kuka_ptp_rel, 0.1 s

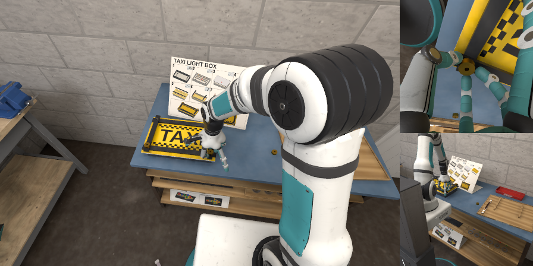R joints -28 22 121 0 37 58, 450 213 89, 0 0 -100, 87 -49 0, 29, tips 0 -23 146, 100 -32 140, 13 18 146, -13 18 146, -100 -32 139. Torso joints 718. Base. Head 8 53. Camera 15 198 796, 59 8 -80, 14 -99 0

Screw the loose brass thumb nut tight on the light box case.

PTP_REL {A1 -0.11, A2 0.07, A3 -0.10, A4 0.00, A5 0.06, A6 -11.54}
GRIP(30.3)
SET_index({index_x 3.3, index_y -0.9, index_z -3.1})
SET_little({little_x -2.9, little_y -0.9, little_z -2.4})
